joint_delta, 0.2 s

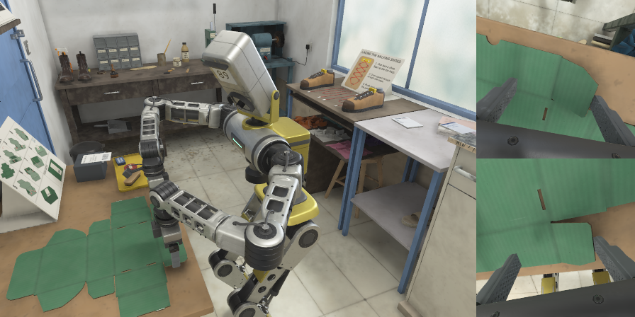R joints 98 29 -98 109 -84 75 -99, 390 -43 880, 1 14 -99, -3 -99 -14, 97. L joints 84 54 -82 115 -88 87 -121, 396 183 880, -1 -14 -99, 2 99 -14, 98. Torso joints 330. Base. Camera 488 925 1563, -33 -81 -48, -92 39 -1

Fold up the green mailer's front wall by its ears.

R496505503504498488498498 L495505503501504486494499 B500500500
